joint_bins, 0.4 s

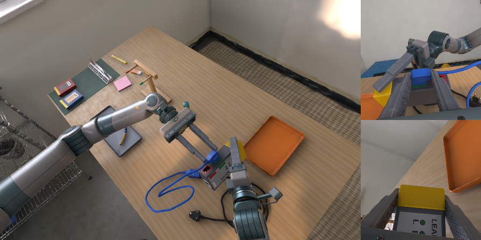R joints 45 43 -43 108 -133 40 92, 761 -155 866, 76 56 -33, -12 -38 -92, 83. L joints 64 19 -55 72 -51 62 -68, 678 -97 927, -17 -97 -15, -99 17 2, 41. Torso joints 557. Camera 451 -275 1588, 35 42 -84, 60 -79 -14

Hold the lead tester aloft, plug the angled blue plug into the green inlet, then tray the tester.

128 128 128 128 128 129 129 144 129 128 127 128 127 128 130 61 128
